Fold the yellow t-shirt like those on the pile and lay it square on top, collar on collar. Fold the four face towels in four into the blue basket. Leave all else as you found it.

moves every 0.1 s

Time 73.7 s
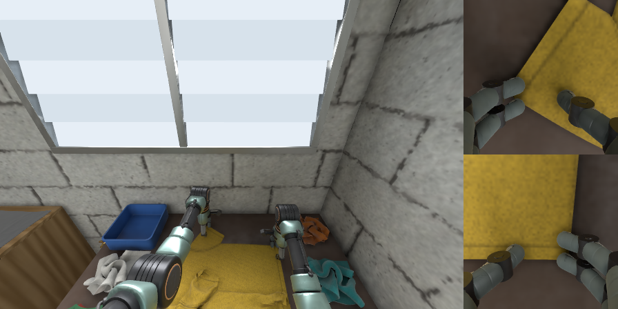C527 R549669350498600502500498600031t500476646i512523647m488523647e551627271 L468669376502600503500503400030t500524646i512477646m488477646e455604296 E500528

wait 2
L500499498
R499501499 L500501498
R499503499 L500503498
R500504499 L500503499
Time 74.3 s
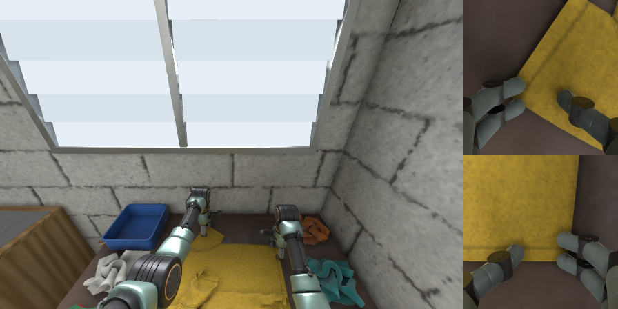C527 R549670350498600502500498600031t500476646i512523647m488523647e551627271 L468670376502600503499503400030t500524646i512477646m488477646e455604296 E500528

R500504499 L499503499
R500504499 L500504499
Rt500499500 L500504499
R500504500 Lt500501500
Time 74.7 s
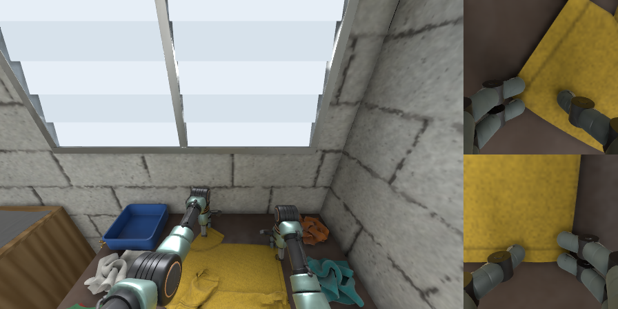C527 R549670351498600503500497600030t500476645i512524647m488523647e551627272 L468671377502600503499503400030t500524645i512477646m488477646e455603297 E500528

Rm500500499
hold
R500504499 L500504499m500499500
hold
Lt500500501i500499501
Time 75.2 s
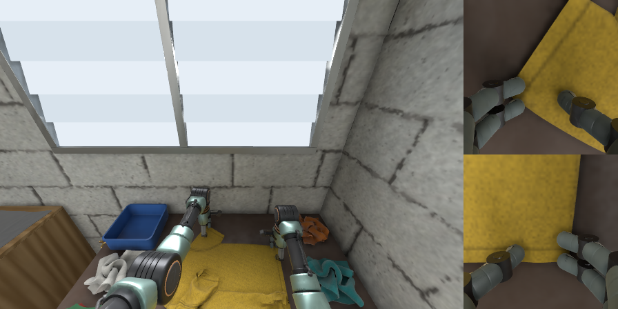C527 R549671351498600502500498600031t500476645i512523647m488524646e551627272 L468670377502600502499503400031t500525645i512477647m488476646e455603298 E500528

hold
Rm500500501
Rt500498501i500500499
hold
Rt500501500i500497499m500499500 L500504498t500498500i500502500m500501500
R500504498t500507499i500493499m500495499 Lt500493498i500506498m500505499
R500504497t500515495i500488497m500489496 L500504497t500485495i500512496m500511497
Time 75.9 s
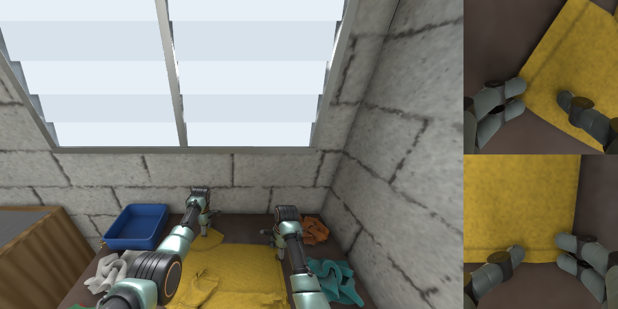C527 R549671351498600502500498600027t500477645i512520646m488523646e551627272 L469671377502600502499503400026t500523645i512480646m488478646e455603297 E500528

R500504497t500524490i500482494m500481493 L500504496t500477491i500518494m500517494
R500503497t500527487i500479492m500477491 Lt500473487i500521492m500521492
Rt500517492i500485494m500483494 L500502496t500481491i500516494
R500501496t500508498i500491497m500490498 L500501495t500491497i500509497m500510497
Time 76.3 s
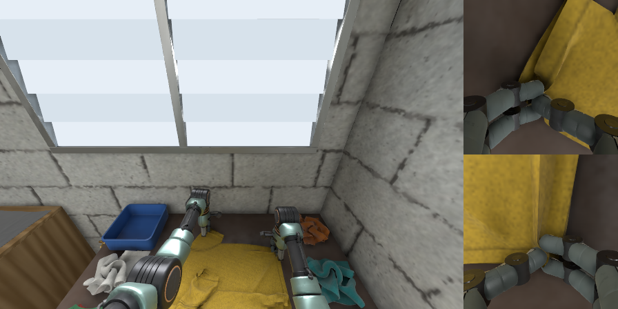C527 R549671349498600502500498600000t500497638i512507642m488508641e551627269 L468672375502600503500503400000t500501636i512495641m488495640e455605295 E500528

R500502495t500504500i500493499m500494500 L500501495t500498501i500506499m500504500
Rt500505499i500492498m500493499 L500502495t500500502i500504500m500503501
R500503496t500504499i500492498 L500503496t500500502i500503500m500503501
R500504496t500507498i500491497m500491498 L500504495t500499501i500503500m500504500
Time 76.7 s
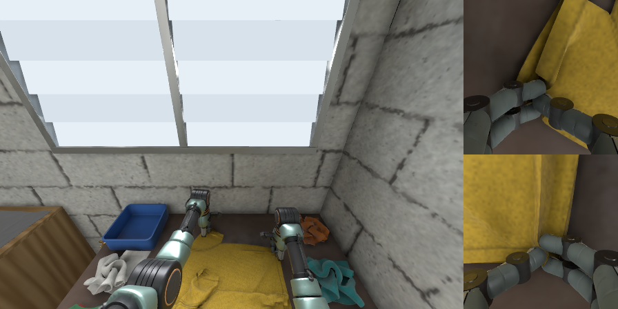C527 R549671349498600503500497600000t500496639i512507644m488508643e551628269 L468672375502600504499504400000t500502639i512496642m488494642e455606294 E500528

R500505495t500506498m500492498
R500505494t500512494i500486494m500487495 L500505494t500495498i500506498m500507498
R500505494i500485494 L500505493i500506498
R500505494t500517490i500482491m500482492 L500505493t500489494i500511495m500513495
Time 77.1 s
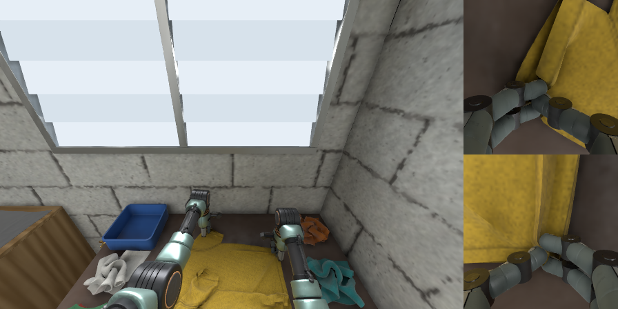C527 R549671349498600504500496600000t500497640i512507644m488507643e551628268 L468671374502600504499504400000t500500639i512498642m488494643e456607293 E500528

R500504494t500518489i500481490 L500505493t500485491i500515493m500517493
R500504494i500481490m500482491 L500505493t500485490i500515492m500518492
Lt500485491m500518492
Li500514493m500518492
R500505496
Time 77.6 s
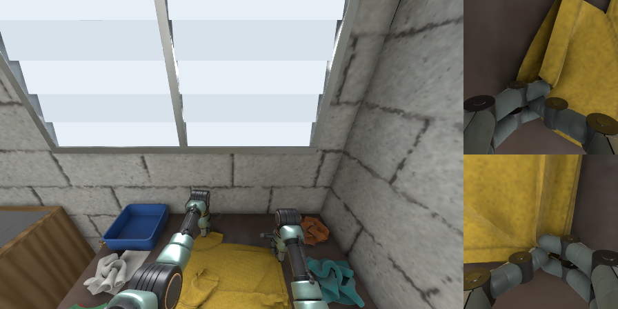C527 R549671348498600504500496600000t500498640i512506644m488507643e551629268 L468671374502600504499504400000t500497639i512500643m488495643e456608293 E500528

hold
Lt500485490i500515492m500518491
hold
Lm500519491
Ri500481491
hold
hold
Rt500518489
Rm500482492
hold
Ri500481490
Rt500518488m500481491
Ri500480490
Rt500518488
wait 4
R500502496499501500500 L500501493
R500500495500501500500 L500497492499499498500
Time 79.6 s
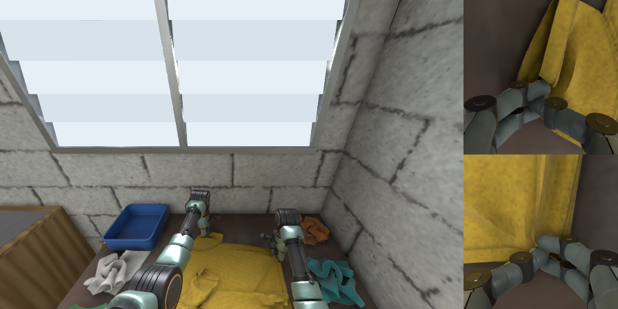C527 R549671347498600504501496600000t500498640i512505644m488506644e551629267 L469671373502600503499503400000t500497639i512500643m488497643e456608292 E500528

R500498495501500500500 L500493493
R500495496501500501500 L499490494500499498500t500484489i500516491
R500494497501500501500t500519488 L500488495500500498500m500517491
R501493498502500501500 L499490496
